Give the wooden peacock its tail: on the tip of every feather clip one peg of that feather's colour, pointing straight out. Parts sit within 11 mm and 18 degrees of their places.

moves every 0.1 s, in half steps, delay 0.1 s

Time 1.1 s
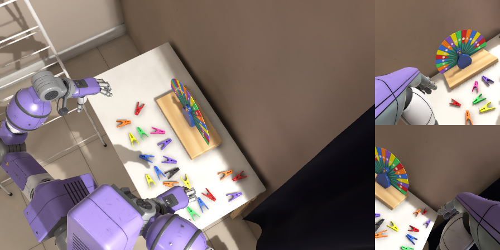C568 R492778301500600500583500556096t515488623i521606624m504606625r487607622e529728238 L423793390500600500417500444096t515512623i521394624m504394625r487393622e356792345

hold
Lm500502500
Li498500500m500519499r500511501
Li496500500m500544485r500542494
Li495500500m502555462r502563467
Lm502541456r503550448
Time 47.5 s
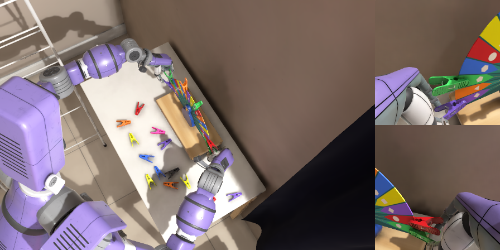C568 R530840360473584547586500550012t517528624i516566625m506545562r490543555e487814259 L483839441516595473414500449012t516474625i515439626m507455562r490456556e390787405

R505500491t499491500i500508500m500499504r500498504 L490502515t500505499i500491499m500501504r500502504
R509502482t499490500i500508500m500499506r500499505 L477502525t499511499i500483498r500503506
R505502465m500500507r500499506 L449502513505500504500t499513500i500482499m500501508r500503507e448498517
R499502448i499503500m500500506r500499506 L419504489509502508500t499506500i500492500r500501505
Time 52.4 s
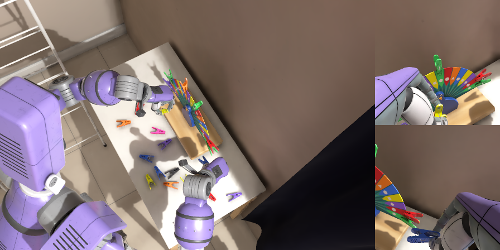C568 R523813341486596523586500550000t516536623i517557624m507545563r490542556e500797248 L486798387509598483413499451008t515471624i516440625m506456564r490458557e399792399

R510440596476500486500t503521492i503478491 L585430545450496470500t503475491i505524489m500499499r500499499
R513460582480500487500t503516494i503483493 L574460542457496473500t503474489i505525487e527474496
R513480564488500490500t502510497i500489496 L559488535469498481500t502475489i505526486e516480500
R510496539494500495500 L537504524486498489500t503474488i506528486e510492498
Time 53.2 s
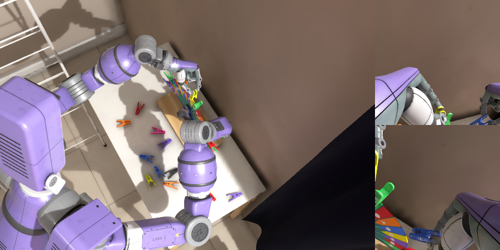C568 R527801365498600503586500551006t517532624i516560625m507545562r490543555e507789285 L508783397532577444414499449001t516466623i516444624m506455563r490457555e409784397

hold
Lm500500501
Lt501486496
hold
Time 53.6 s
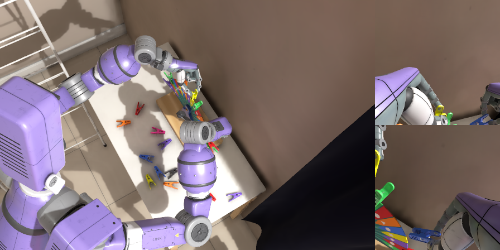C568 R527801365499600503586500551006t517532624i516560625m507545562r490543555e507790284 L508783397532577445414499449007t516470624i516441625m506454562r490457555e409784397

hold
hold
R497508507 L499508502506500502500
R492516514499500502500 L497518503509500505500
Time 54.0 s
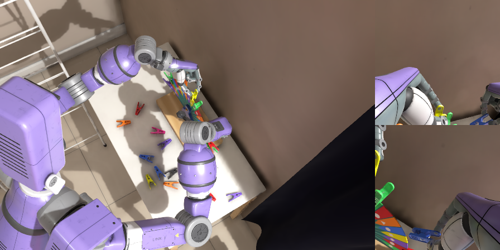C568 R527801365499600503586500551006t517531624i516560625m507545562r490543555e507790284 L508783397532577445414499449008t516471624i516441625m506455563r490457555e409784397

R488520518 L497526503
R488518518 L497526503
R488518518 L499526502
R492516517 L499526502
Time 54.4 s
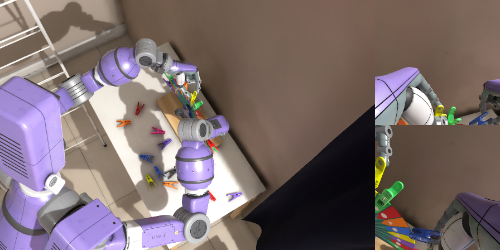C568 R525805368498600502586501551006t517531624i516560625m507545562r490543555e505791287 L508788398530580448414500449008t516471624i516441625m506455563r490457555e408786397

R494510511 L499516502
hold
hold
hold
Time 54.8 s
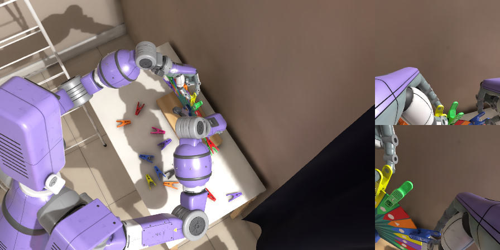C568 R524807370498600502586501551006t517531624i516560625m507545562r490543555e504792289 L508791398530580448414500449008t516471624i516441625m506455563r490457555e407788396

R501498498t500508498i501493498 Lt501492498i501507498
Rt500501500i500499500 L500498500t501500500i500501500
Rt500499500i500500499 Lt500501500i500500499
R501500498t500500499i500499499 Lt500500499i500501499
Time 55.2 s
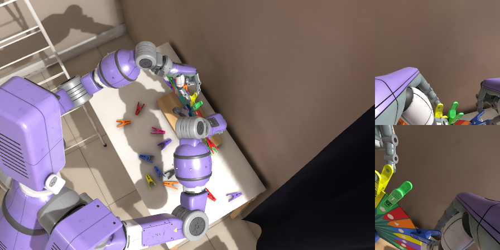C568 R524807370498600502586500551011t516528625i515563626m507545562r490543555e504792289 L508791398530580448414500449012t515474624i516438626m506455563r490457555e407788396

Rt500500499i500500499 Lt500500499i500500499
R501498498t500500499i500501500 L500496500t501501500i500499500
R505492494t500494500i500508500m500499504r500499504 L501482498t501507500i500490500m500502503r500501504
R506486487t499488500i500514500r500499505 L498466493504502501500t501513500i500483499m500501504r500501505
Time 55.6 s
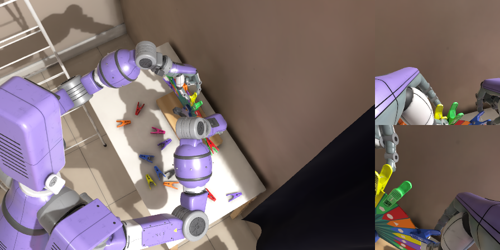C568 R524807370498600502586500551014t516527624i515565625m507545562r490543555e504792288 L508791398530580448414500449015t515476624i516436626m506455563r490457556e407788397

R503482471497498497500i500512500m500498508r500499505 L475462477513512506500t500510500i500487499m500501507r500501506
R498484458494496495500t499495500i500505500m499499507r500499506 L453468462524524512500t499503500i499495500m500500506r500501505
R491498447486494492500m499500506r500499505 L447486455534536515500t499498500m500500506r500501505
R485516445480492489500m500501504r500499504 L452506454540542517500m500500504r500501504
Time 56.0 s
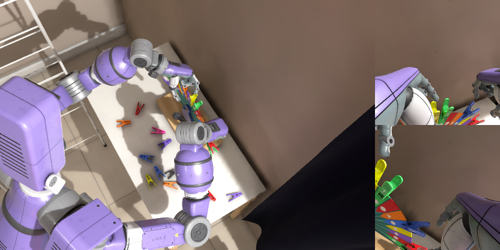C568 R524803363501600499585500552029t515516624i515577625m506543571r490541563e506791284 L501784393520587456408501460031t515485624i515422625m506456570r490459563e406784399

R483536448477490487500 L457526458544544515500i500501500m500500503
R484546453477488484500t500501500m500500501 L462538462547544509500
R485552457477488484500 L463548463546544506500
R487556462477488484500 L463558463547544502500
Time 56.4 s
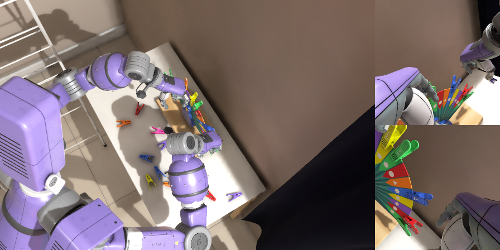C568 R521811351513598483581500559028t515517624i515577625m506544574r490540565e506792276 L491791385502599485400501492028t515483624i515423625m506456574r490460566e404782401

R489560466477490484500 L466566465545542498500
R491562467478490482500e496508476 L465574467545544495500
R489562468480490484500e496508476 L467580468546544491500e449532506
R489564468480490484500 L467588471544544487500
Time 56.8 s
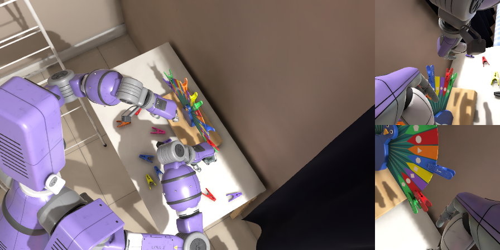C568 R520824343527591469576500565028t515517624i515577625m506544574r490540566e505795270 L484805379505598520403500525028t515483624i515423625m506456574r490460566e397788402

R491562470483490483500 L467592474542542483500
R493564471483490483500 L469600475539542480500
R494564472483490483500 L470604476537542476500
R496566473483490483500 L471612479537542473500
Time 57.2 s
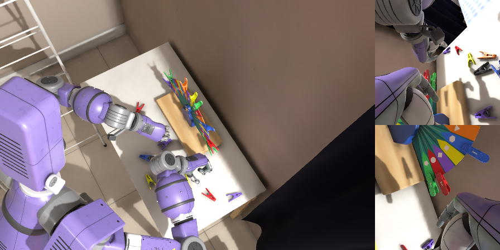C568 R518838336540582460571500571028t515517624i515577625m506544574r490540566e503798266 L478826374529585544416500554028t515483624i515423625m506456574r490460566e383797401

R499564476485492483500 L477612484534542471500
R502562478487492484500e489512494 L482612488531540471500
R503548484492494491500 L490586497522530476500
R504532488495498496500 L496560499513520484500
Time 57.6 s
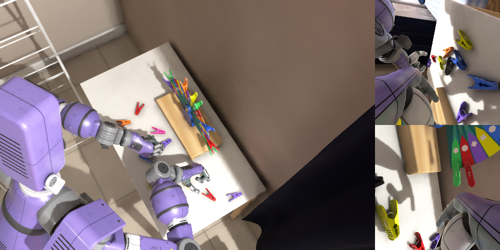C568 R519851331552572454566500575028t515517624i515577625m506544574r490540566e500801264 L474848371558564550435499576028t515483624i515423625m506456574r490460566e365806396

R504516495 L500532500505510491500
R500506500
R500500500500500500500
R500500500
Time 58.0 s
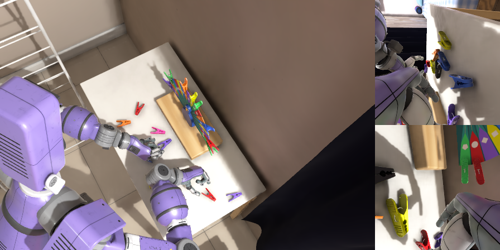C568 R519854330553571453566500575028t515517624i515577625m506544574r490540566e499802263 L474854371565559548441500581028t515483624i515423625m506456574r490460566e362808394

hold
hold
R505518497t500505500i500495500 L506516505500498500500t500496500i500505500
R509534492500498500500 L512534510
R510538490i500495500 L512538510t500496500i500505500
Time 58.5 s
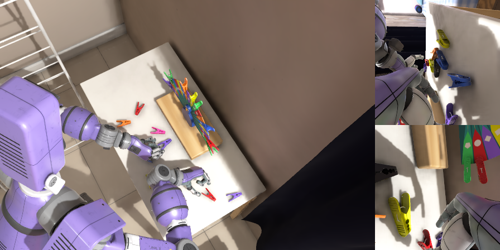C568 R520856329553571453566501575024t515520624i515574625m506544574r490540566e499803263 L475856372565559548440500580025t515481624i515426625m506456574r490460566e362809393

R509530492t500504500i500495500 L509530508t500497500i500505500
R504518495t500504500i500495500 L505518504t500497500i500505500
Rt500504500i500495500 Lt500497500i500505500
R500502500t500504500i500495500 Lt500496500i500505500
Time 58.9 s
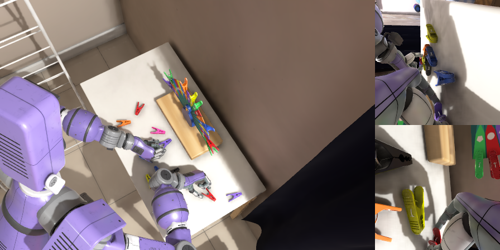C568 R521861328553571454565500576017t515524624i515569626m506544574r490540566e498804262 L477862373565559549440500580019t515478624i515432626m506456574r490460566e364811391

Rt500505500i500494500 Li500506500
Rt500505500i500494500 Lt500496500i500506500
R500498500t501505500i501493500 L500498500t500496500i500506500
R500484500t501507498i501491497 L500482500t501495499i501506498
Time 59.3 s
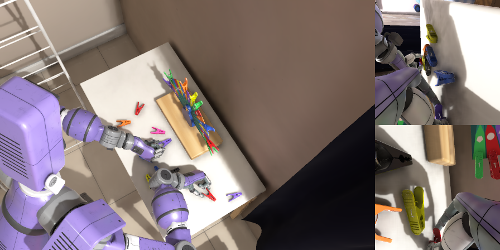C568 R521861328554571454565500576012t514528625i515566626m506544574r490540566e498804262 L477862373565559548440500580013t515475624i515437626m506456574r490460566e364811391

R500462500502500501500t502519494i503480493m500500497r500500498 L503460503499498502500t502485496i503516494m500500498r500500498
R495436503513504513500t502521493i503480492r500500497e521470483 L508432509491486511500t503474491i505525489m500500497r500500497
R487416510523506526500t501516495i502486495m500500497e526458474 L514414514481474523500t503471490i505526488m500500497e541458538
R480406515532508536500t501516495i502486495m500500497r500500497e523454468 L519404521471464530500t502473490i504524489m500500497r500500497e560452540
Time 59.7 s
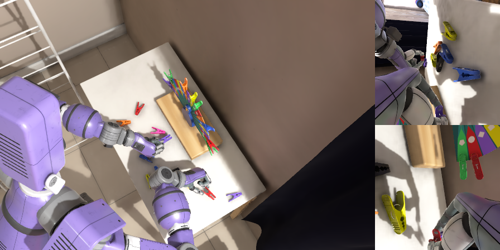C568 R520852329548577458566500575007t515531624i516561625m506544571r490540563e500801260 L477851374558565550434500575003t516469623i516444624m506456572r490459564e366808394

R478406521539510541500t502518494i503484494m500500497r500500497e521456468 L523404526465460531500t502475490i505523488m500500497r500500497
R480410525542510544500t503522492i504480492m500500497 L525404530462458531500m500500497
R483410530543510545500t503524491i504477490m500500497r500501497 L525404533459458529500t503477491i504524489m500500497r500500497
R487416533543510542500t503526489i504474488m500500497 L524410534457458525500t503478492i504523490m500500497
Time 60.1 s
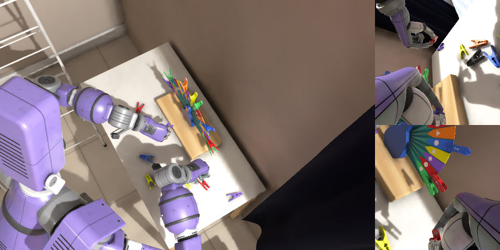C568 R514832334519596481571500570004t515533623i517560625m506544568r490540560e504791253 L481831380526587542415500553001t515466623i516445624m506456568r490459561e379798402

R488418537544510541500t503527488i504473486m500500497r500501497 L524412537455458521500t502486495i503515494m500500497r500499497
R493422541546510542500i505475488m500500497 L526412538453456516500t502490497i502510496m500500497r500499497
R497426542547510540500t504526489i505473487r500501498 L524416540454456512500m500500497
R502430542547510538500m500501498e501484480 L523420542454458509500i501511495m500499498r500499499
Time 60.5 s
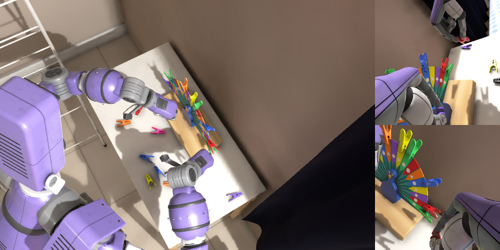C568 R511815344488598514576500565000t515536622i516557624m506544564r490542557e506785248 L486812387504599514403500523003t515468623i517443625m506456564r490459557e391788404

R504432547547508538500 L523422542452458505500
R508434550550508537500 L525426543452458500500
R512440556550510537500 L526430544453458495500
R518448558549510534500 L526436541455458492500
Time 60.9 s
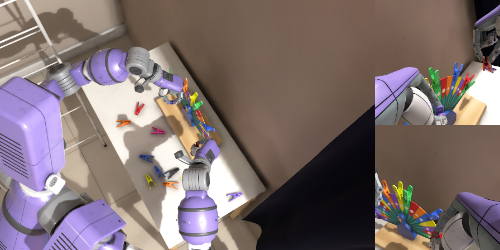C568 R512799356464580548580500559000t515536623i516557624m506545563r490542556e505784245 L491796395502598478400500491005t515469623i516442625m506455563r490458556e398781405

R522454562551510533500 L527442543455456489500t502486496i502515495r500499499
R526468564551510533500 L530454542454458487500t503488497i502513496
R528482564547510530500 L533468539460462483500t503486496i502515495e500504497
R526498554535508523500t505527488r500501500 L531488532470470486500t503483494i503518492
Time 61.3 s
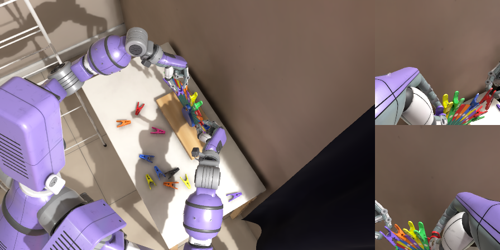C568 R516789370452546575584500554000t515536623i516557624m506545563r490542556e503793251 L498784402521584450408500461006t516469624i516442625m506455563r490457555e400779404

R521510540523506513500 L527502524480478489500t501487496i502514495m500500499
R511512522511502506500 L516508513491488492500i502513495
Rt504524490i505476489
Rt503516494i503484493m500500499r500500499 L500500500500500500500
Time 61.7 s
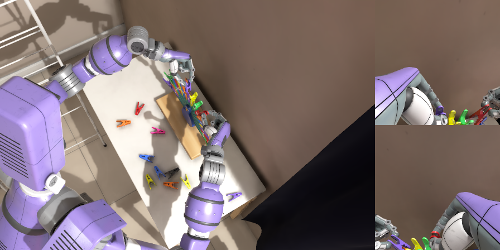C568 R520790378451530582586500551000t515536623i516557624m506545563r490543556e500800258 L503783407534575443414500449005t516469623i516443625m507455562r490457555e401781403

Rt503509497i502490496
hold
Rt502511497
Ri502486495m500500501
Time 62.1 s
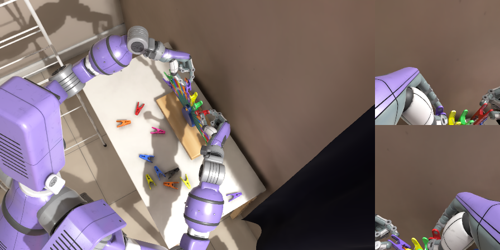C568 R520790378451530582586500551007t517531624i516561625m506545562r490543555e500800258 L503783407534575443414500449005t516469623i516443625m507455562r490457555e401781403

hold
hold
R501510506498502499500 L503510500503500503500
R500520510t501516495r500500501 L504518498507502503500
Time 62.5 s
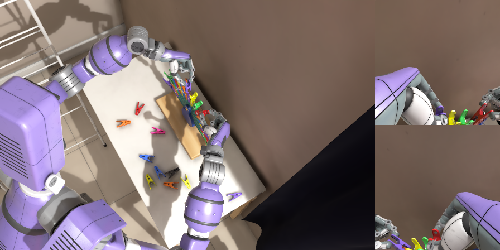C568 R520790378451531582586500551008t516530624i516561625m506545563r490543555e500800258 L503783407534575443414500449005t516469623i516443625m507455562r490457555e401781403

R498518509498500499500 L504514498
R499508504 L501508498
R496510505 L501514498
R494518508 L501522498
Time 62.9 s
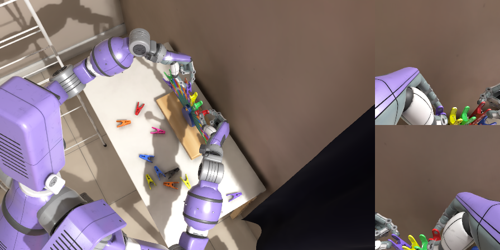C568 R519793379452532582586500551007t516531624i516561625m506545563r490543556e499802259 L503786406532577445414500450005t516469623i516443625m507455562r490457555e401782403

R495522509 L501524498
R495520509 L500524497
R498512506 L501514498
hold
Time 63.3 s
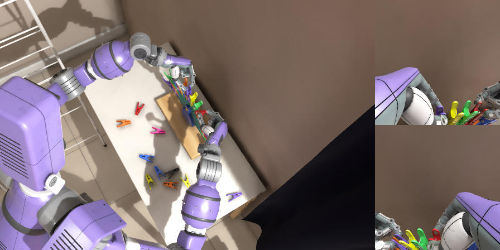C568 R518797381452532582586500551007t516531624i516561625m506545563r490543556e498804260 L503791406532577445414500450005t516469623i516443625m507455562r490457555e401784402

R500500500 L500500500
hold
Rt500512497i501489497 Lt500491498i502510497
Rt500504499i500496499 Lt500497499i501503499
R501498498t500499500i500501500 L500498500t500500499i500500499
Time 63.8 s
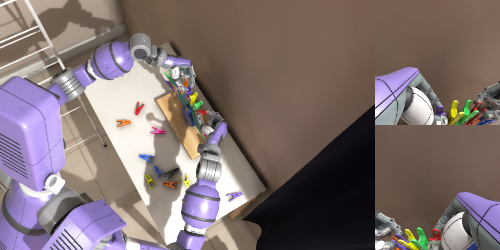C568 R518798381452532582586500551009t516530624i515562626m506545563r490543556e497804261 L504791406532577445414500450007t516470624i516442626m507455562r490457555e401785402

Lt501499499i500501499
Rt501499499i501500499 Lt501498499i500502499
Ri501501499 Lt501499499i500501499
R501496498t500496500i500505500m500499502r500499501 L500496500t500503500i500496499m500500502r500501502
